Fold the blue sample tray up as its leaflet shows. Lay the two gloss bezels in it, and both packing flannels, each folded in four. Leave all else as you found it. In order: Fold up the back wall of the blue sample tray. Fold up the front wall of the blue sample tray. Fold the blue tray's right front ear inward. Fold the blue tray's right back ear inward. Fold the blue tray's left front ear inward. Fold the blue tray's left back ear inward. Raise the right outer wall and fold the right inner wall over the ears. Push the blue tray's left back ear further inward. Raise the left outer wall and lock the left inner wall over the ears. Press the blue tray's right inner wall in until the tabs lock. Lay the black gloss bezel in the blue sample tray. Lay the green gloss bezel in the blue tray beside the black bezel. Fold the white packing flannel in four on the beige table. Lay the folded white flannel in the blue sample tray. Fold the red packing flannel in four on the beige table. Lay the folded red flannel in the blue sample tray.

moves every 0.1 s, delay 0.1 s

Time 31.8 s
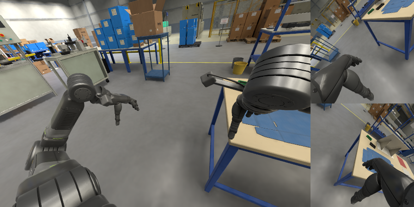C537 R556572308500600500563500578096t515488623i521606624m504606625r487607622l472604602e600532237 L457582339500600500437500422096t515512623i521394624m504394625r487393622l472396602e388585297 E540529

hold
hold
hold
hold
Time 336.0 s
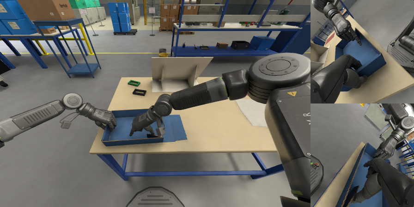C544 R483622316501600500400501496071t515488623i515605624m506544574r490540566l479539560e573536306 L436627326500600500400500497004t516463624i522444625m505444625r488445621l473446609e373567263 E500539

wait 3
R501499498
Rt501502500
Rt501503500 Lr501503499l501501500
Rt501503500
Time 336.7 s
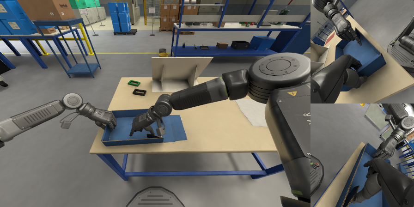C544 R483622316501600500400501496070t515489623i515605624m506544574r490540566l479539560e573536306 L436627326500600500400500497004t515463624i522444625m505444625r487445621l473446609e373567263 E500539

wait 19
Li498511496l502502499
hold
hold
Li500510496l500500499
hold
hold
Ll500499500
hold
Ll499498501
hold
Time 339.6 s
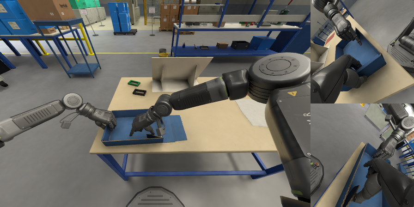C544 R483622316501600500400501496068t516492623i515605624m506544574r490540566l479539560e573536306 L436627326500600500400500497004t515463624i521444625m505444625r488445621l473444609e373567263 E500539

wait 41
R503493505
R506487509500500501500t500505501i500497501
R511479508500501503500
R515476502500501505500t499504502
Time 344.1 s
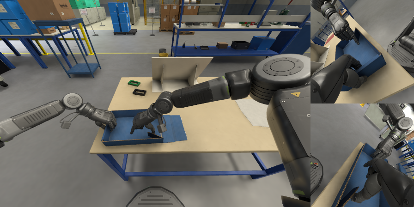C544 R484619318500600500400500496065t516494623i515604624m506544574r490540566l479539560e575536306 L436627326500600500400500497004t515463624i521444625m505444625r488445621l473444609e373567263 E500539

R523474495501502507500i500495501e536493486 L501499498500501501500
R531477490501502508500t500505501i500496501e545495481 L501499496500502501500
R537482485500502509500t500504500i500494500e550503477 L501499495500503500500
R540488483500501509500t500505500i500493500e552512474 L501499494500503500500
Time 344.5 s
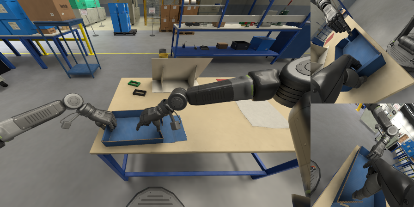C544 R493611317491600501400491499057t515499625i515599626m506544574r490540566l479539560e588535301 L436628325500600500400500499004t515463624i521444625m505444625r488445621l473444609e373567263 E500539

R540493482500501509500t500502499i500491496e552516470 L501499494500503500500
R540498481500501509500t500503499i500495498 L501499493500503500500t500482493i499512495l500501500
R540502480500502509500t500506494i500495493 L500499493500503500500
R540506479500502509500t500506492i500493488 L501499493500503500500
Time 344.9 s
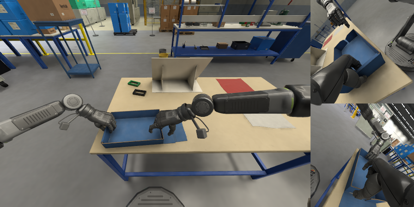C544 R507609310478598501402478501048t515503624i515589623m506544574r490540566l479539560e608540290 L436628323500600500400500503004t515463624i520443625m505444625r488446621l473444609e373567263 E500539

R539509480500502509500t500509485i500492487 L501499494500504500500
R538512481500501509500t501510487 L501499494500504500500
R538515482500501509500t500505492i501496496 L500499494500504500500
R536518482500501509500t500504497i501496498 L500499493500503500500
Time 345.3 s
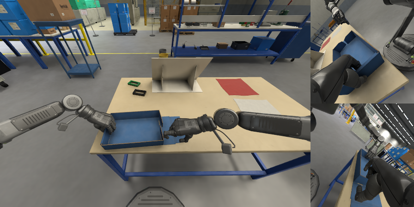C544 R522612303467594502406467503031t516516608i515579609m506544574r490540566l479539560e625553273 L435628322500600500400500507004t516463624i520443625m505445625r488447621l473444609e372568262 E500539

R535522483500502509500t500504500i501494498m500500499r500500499l500500499 L500499493500503500500
R532524484500502508500t500501499i500500499m499500500r500501500l500500499 L500499494500503500500
R526522488500502507500t501504499i501495499m500500499r500500499 L500499495500503500500
R518518492501501505500t500500499i500501500m500500501r500500501l500500501
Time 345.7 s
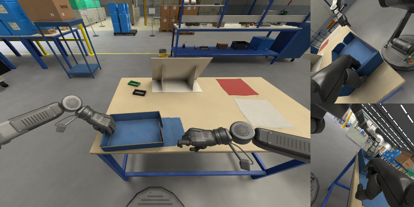C544 R534621297456590503410456506026t516519607i516575607m506544574r490540566l479539559e634562255 L435628319500600499401500511004t516463624i520443625m505445625r488448620l473444609e372567262 E500539

R509510496 L500500498
R504504499 L500500499500501500500
hold
Rr500500499
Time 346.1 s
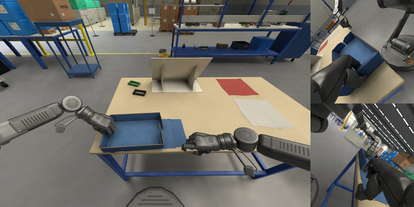C544 R538624296453588504412453506025t516519606i516575607m506544575r490540567l479539560e635564250 L435628319500600499401500513004t516463624i520443625m505445625r488448620l473444609e372568262 E500539

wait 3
R499500499 L500499499t498482493m500503498l500501500
R498500499
hold
hold
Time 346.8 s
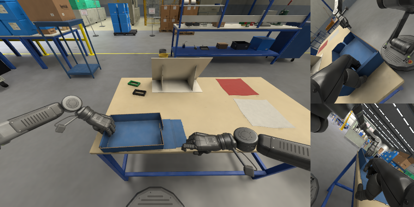C544 R537624296453588504412453506026t516519606i516575607m506544575r490540566l479539560e635564250 L436628319500600499401500513004t516463624i520443625m504445624r488448620l473445609e372567262 E500539

hold
Lt498487495i500510496m500502499l500501500
Lt499495499i500503499m500501500l500501500
Lt500501500i500499500m500499500r500499500l500499500
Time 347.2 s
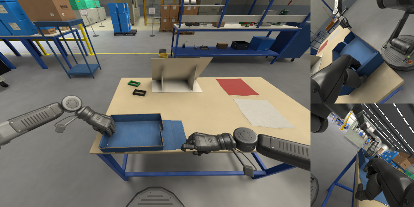C544 R537625296453588504412453506026t516519606i516575607m506544575r490540566l479539560e635564250 L436628319500600499401500513005t516464624i520443625m504444625r488448620l473446609e372568262 E500539

Lt500501500i500499500m500499500l500498500
R500499500 Lt500502500i500498500m500498500r500498500l500497500
Lt500502500i500498500m500497500r500497500l500496500
Lt500505500i500495500m500494500r500492500l500493500
Lt500506500i500494500m500493500r500490501l500490500
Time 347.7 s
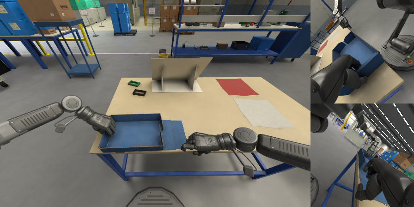C544 R537624296453588504412453506026t516519606i516575607m506544575r490540566l479539560e635564250 L436628319500600499401500513010t516466624i520440625m504442625r488445621l473443609e372567262 E500539

Li501496500r500491501l500492500
Lt499502500m500497501l500495500
L500498500t499502500i501498500m500497501r500497500l500496500
L499491500t499505500i500495500m500495500r500495500l500495500
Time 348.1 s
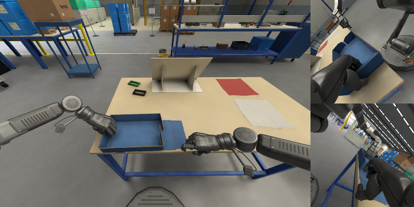C544 R537624296453588504412453506026t516519606i516575607m506544575r490540566l479539560e635564250 L436628319500600499401500513022t516472624i521435625m504435625r488434621l473433609e372568262 E500539

L500481499t500502500i500498500m500498500r500498500l500498500
L501472499501497500500t500506500i500494500m500494500r500494500l500494500
L503467499501494500500t500502500i500498500m500497500r500498500l500497500
L507468501501494500500t500507500i500493500m500493500r500493500l500493500
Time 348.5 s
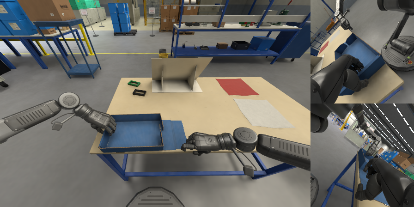C544 R537624296453588504412453506026t516519606i516575607m506544575r490540566l479539560e635564250 L436622318500600500401500512030t515476624i521431625m504431625r488430621l473428609e371566261 E500539

L513474502500496500500t500502500i500498500m500498500r500498500l500498500
L523480503500497500500t500507500i500494500m500494500r500493500l500494500
L531484504500497500500t500502500i500498500m500498500r500498500l500498500
L536490505500497500500t500507500i500493500m500494500r500493500l500494500e511497521
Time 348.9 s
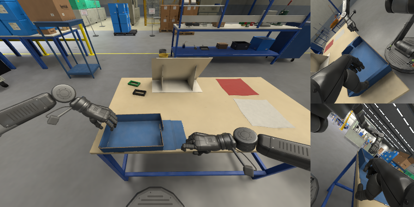C544 R537624296453588504412453506026t516519606i516575607m506544575r490540566l479539560e635564250 L440611319500600500400500505041t515481624i521425625m504425625r488424622l473422609e371563262 E500539

L538497505500497500500t500502500i500498500m500498500r500499500l500499500
L537507504500496500500t500507500i500494500m500494500r500494500l500495500
L535515503500496500500t500502500i500499500m500498500r500498500l500498500
L530522503t500507500i500494500m500494500r500493500l500493500
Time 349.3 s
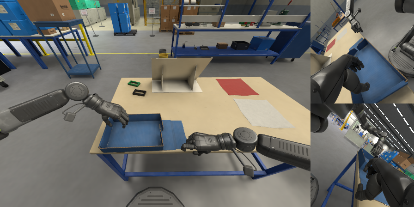C544 R537625296453588504412453506026t516519606i516575607m506544575r490540566l479539560e635564250 L454610322499600500400499501052t515486624i521420625m504420625r488419622l473418609e376564271 E500539

L525527502501497499500t501502500i500498500m500498500r500498500l500498500
L518533502501496499500t501507500i500493500m500493500r500494500l500495499
L513535501500496500500t500506500i500494500m500494500r500494500l500496498e507512506
L507530501500497500500e505509504
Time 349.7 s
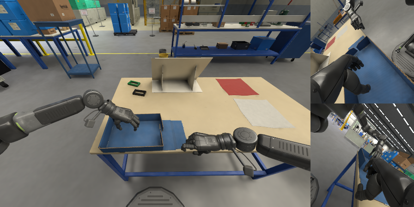C544 R537625296453588504412453506026t516519606i516575607m506544575r490540566l479539560e635564250 L464620323500600500400500496062t515492624i521414625m504414625r488414622l473414610e380568276 E500539

L504522500
L501512499t500501500
L500504499
hold
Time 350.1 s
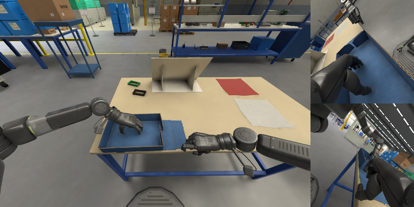C544 R537624296453588504412453506026t516519606i516575607m506544575r490540566l479539560e635564250 L467630323500600500400500494072t515497624i521410625m504410625r488409622l473411609e382571277 E500539

hold
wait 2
L499498500
hold
hold
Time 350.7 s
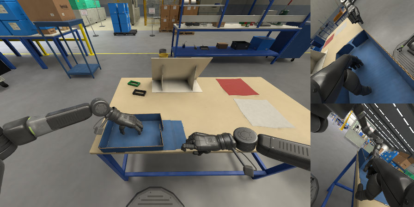C544 R537624296453588504412453506026t516519606i516575607m506544575r490540566l479539560e635564250 L466630323500600500400500494072t515497624i521410625m504410625r488409622l473411609e382572277 E500539

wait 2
L500501499
L500503499
L500504499
L499504500
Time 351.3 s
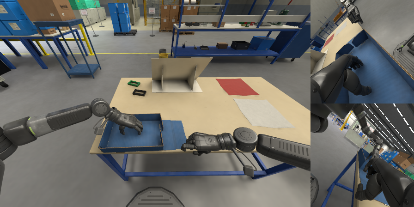C544 R537624296453588504412453506026t516519606i516575607m506544575r490540566l479539560e635564250 L466630323500600500400500494072t515497624i521410625m504410625r488409622l473411609e382572277 E500539

L499505499m500499500
hold
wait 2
L499504498i500499500
L499503497500501501500m499498501
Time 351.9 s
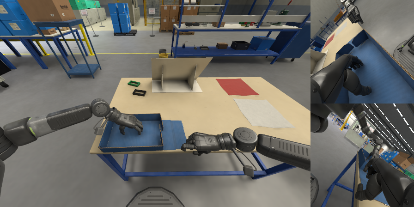C544 R537624296453588504412453506026t516519606i516575607m506544575r490540566l479539560e635564250 L467631323500600501400500494072t515497624i521410625m504410625r488409622l473411609e382572277 E500539

L499503496500503501500
L499504495t501500500m500498501
L499504494499504500500
L499504493499504501500
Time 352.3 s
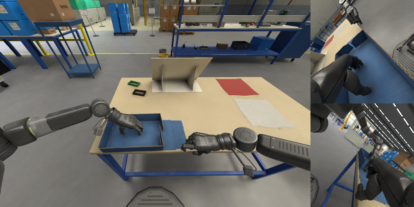C544 R537624296453588504412453506026t516519606i516575607m506544575r490540566l479539560e635564250 L467631323500600502400500496073t514497624i521409625m503410625r488409622l473411609e382572277 E500539

L499504493499504501500
L499504493499504501500m502498501
L499504493499504501500t501500500
L499504493499503501500
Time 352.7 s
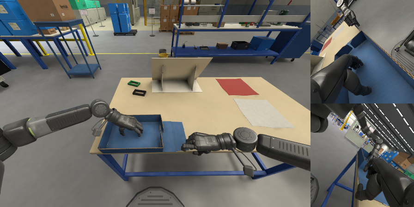C544 R537624296453588504412453506026t516519606i516575607m506544575r490540566l479539560e635564250 L467631321501600501400501501073t515497624i521409625m503409625r488409622l473411609e382572277 E500539

L499504494499503501500
L499504495
L499504496499502501500m501500501
hold
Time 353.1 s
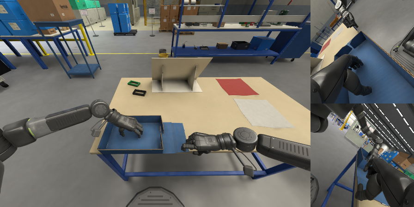C544 R537624296453588504412453506026t516519606i516575607m506544575r490540566l479539560e635564250 L467631320501600501400501504073t516497624i521409625m504408625r488409622l473411609e382572277 E500539

Lt499500500
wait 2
L498504496t498500500
L498504494
L498504492499501501500m502500501
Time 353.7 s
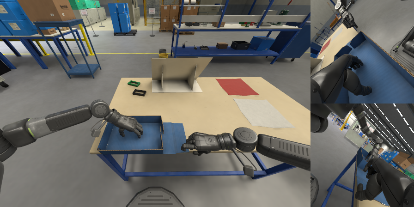C544 R537624296453588504412453506026t516519606i516575607m506544575r490540566l479539560e635564250 L467631319501600501400501504073t515497624i521409625m504408625r488409622l473411609e382573276 E500539

L499504490499502501500m502501501
L499504489
L499504488
L498504488m500501500
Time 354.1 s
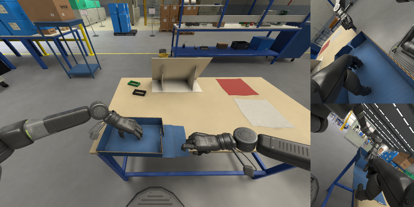C544 R537624296453588504412453506026t516519606i516575607m506544575r490540566l479539560e635564250 L467631316501600501400501506074t514497624i521409625m505409626r488409622l473411609e381573275 E500539

L498504488499502501500t501500500
L499504489
L499504491t502499500
Lm500500501
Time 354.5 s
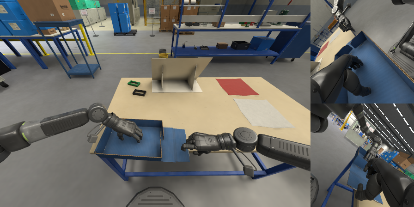C544 R537624296453588504412453506026t516519606i516575607m506544575r490540566l479539560e635564250 L467631313501600501400501507074t513498624i521409625m504410625r488409622l473411609e380572274 E500539

Lt503498501
hold
L499504497
Lt504498500
Lt502497500i500502500
L499506497t502493500i500504500m500502500
L499508497t501489500i500506500m500503500
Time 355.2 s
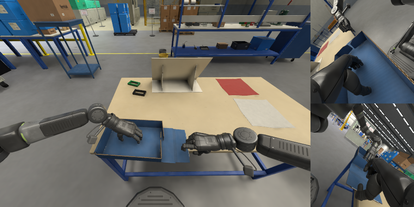C544 R537624296453588504412453506026t516519606i516575607m506544575r490540566l479539560e635564250 L467631312501600501400501507072t514497624i521410625m504410625r488409622l473411609e379572273 E500539

Lt501491500i500503500m500502500
L499509498t501493500i500501500m501501500
L498509498t501496500i500500501
Lt501498500i500499500
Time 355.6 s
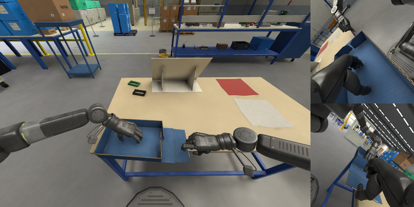C544 R537624296453588504412453506026t516519606i516575607m506544575r490540566l479539560e635564250 L467631312501600501400501507069t515495624i521412625m503410625r488409622l473410609e379573274 E500539

Lt501499500
Lt501500501m500499501
Li500499500
Lt501501500
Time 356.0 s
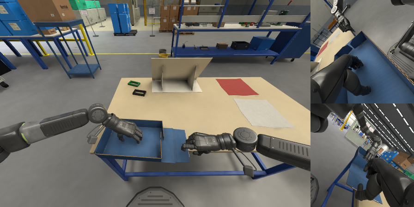C544 R537624296453588504412453506026t516519606i516575607m506544575r490540566l479539560e635564250 L467631312501600501400501507068t514495624i521412625m504411625r488409622l473410609e379573274 E500539

Lt501501500i500498500m500499500
R499504499499499500500 L498510498
R498513495e499502504
R496522491e498505506
